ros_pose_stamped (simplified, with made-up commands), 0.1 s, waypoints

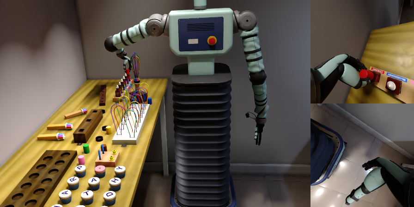R 55 -335 555, -67 24 -70, 64 -27 -72, 81, tips 13 -10 103, 18 89 104, 3 90 105. L 414 507 924, -16 10 -98, -83 53 19, 19, tips 13 -23 104, 20 -55 105, 5 -55 105. Base. Camera -1852 30 1588, 92 12 -37, 10 -99 -6
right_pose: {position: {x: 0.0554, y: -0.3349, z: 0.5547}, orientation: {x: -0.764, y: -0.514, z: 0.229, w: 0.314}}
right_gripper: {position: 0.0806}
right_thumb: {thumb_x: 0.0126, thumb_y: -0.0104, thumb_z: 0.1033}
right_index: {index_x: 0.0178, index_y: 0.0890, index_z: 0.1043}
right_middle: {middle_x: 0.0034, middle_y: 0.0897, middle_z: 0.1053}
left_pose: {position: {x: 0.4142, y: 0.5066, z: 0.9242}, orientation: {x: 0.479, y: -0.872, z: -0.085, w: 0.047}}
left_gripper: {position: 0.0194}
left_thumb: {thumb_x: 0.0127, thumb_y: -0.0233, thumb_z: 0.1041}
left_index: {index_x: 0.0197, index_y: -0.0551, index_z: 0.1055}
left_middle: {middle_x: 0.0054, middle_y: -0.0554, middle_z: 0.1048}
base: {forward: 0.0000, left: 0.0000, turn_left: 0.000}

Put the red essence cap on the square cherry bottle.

right_pose: {position: {x: 0.0547, y: -0.3354, z: 0.5546}, orientation: {x: -0.764, y: -0.514, z: 0.230, w: 0.315}}
right_middle: {middle_x: 0.0034, middle_y: 0.0896, middle_z: 0.1053}
left_pose: {position: {x: 0.4141, y: 0.5067, z: 0.9229}, orientation: {x: 0.366, y: -0.925, z: -0.093, w: 0.037}}
left_gripper: {position: 0.0045}
left_thumb: {thumb_x: 0.0136, thumb_y: -0.0349, thumb_z: 0.1008}
left_index: {index_x: 0.0189, index_y: -0.0498, index_z: 0.1033}
left_middle: {middle_x: 0.0053, middle_y: -0.0497, middle_z: 0.1030}
base: {forward: -0.0001, left: 0.0000, turn_left: 0.000}
